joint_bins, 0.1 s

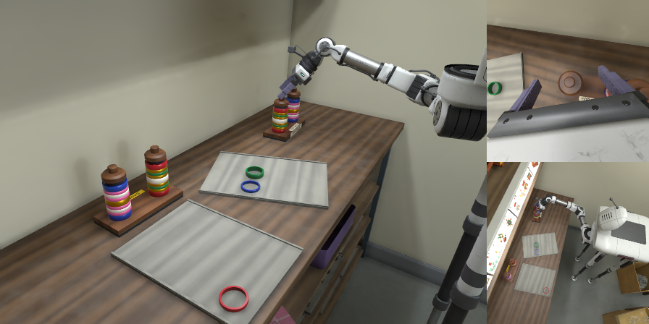R joints 75 82 -73 85 -88 68 -18, 845 -263 187, 58 28 -77, 42 -91 -1, 110. Torso joints 644. Base. Camera 241 943 588, 48 -74 -47, -83 -55 3

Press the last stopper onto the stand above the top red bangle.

132 133 133 130 133 134 128 255 128 128 128 128
